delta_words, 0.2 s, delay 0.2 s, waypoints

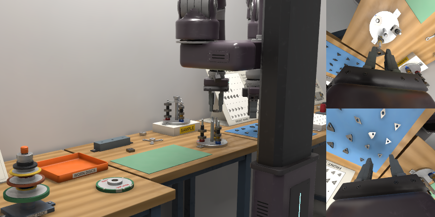R 389 356 1878, -1 100 0, -5 0 -100, 48. L 214 307 1739, 0 100 0, -97 0 26, 26. Base. Camera 446, 0 17 98, 100 0 0

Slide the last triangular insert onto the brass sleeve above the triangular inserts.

R away 1 L left 2 down 18 near 4 ccw 1 close 10 B500500500
